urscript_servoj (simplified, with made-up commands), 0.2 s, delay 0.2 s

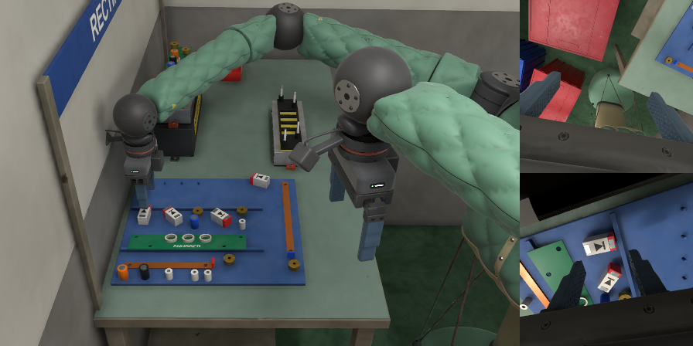R joints 103 41 -103 86 -80 86 -122, 892 -260 76, -1 0 -100, -26 -97 1, 56. L joints 135 50 -104 114 -56 97 -117, 607 210 367, 0 0 -100, 0 -100 0, 110. Torso joints 507. Base. Camera 853 729 876, -17 -77 -61, -98 21 2
right: servoj([1.7917, 0.7201, -1.8030, 1.4932, -1.4039, 1.4995, -2.1312])
right: rq_move(126)
left: servoj([2.3551, 0.8713, -1.8206, 1.9930, -0.9803, 1.7006, -2.0436])
left: rq_move(0)
set_torso([0.507])
set_base([0.000, 0.000, 0.0000])

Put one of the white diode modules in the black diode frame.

right: servoj([1.7764, 0.6992, -1.8015, 1.4646, -1.4142, 1.4868, -2.1382])
left: servoj([2.3557, 0.8722, -1.8201, 1.9941, -0.9796, 1.7005, -2.0430])
set_base([0.000, 0.000, -0.0002])
